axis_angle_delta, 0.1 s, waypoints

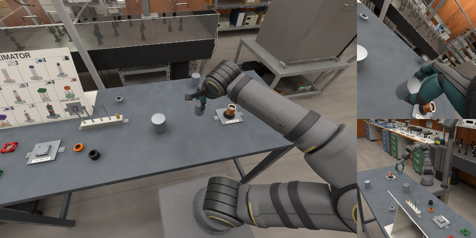R 374 -33 150, 0 1 -100, 98 -18 0, 34, tips 12 13 104, 20 59 105, 5 59 105. Base. Camera 13 141 542, 61 -15 -78, -23 -97 0

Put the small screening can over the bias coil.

position: 1.1 -7.1 -0.1; rotation: -0.04 0.01 -1.00 12.0; gripper: 1.9; thumb: 0.2 2.3 -0.5; index: -0.2 -1.2 -0.3; middle: 0.0 -1.1 -0.3
base: 0.0 0.0 0.0
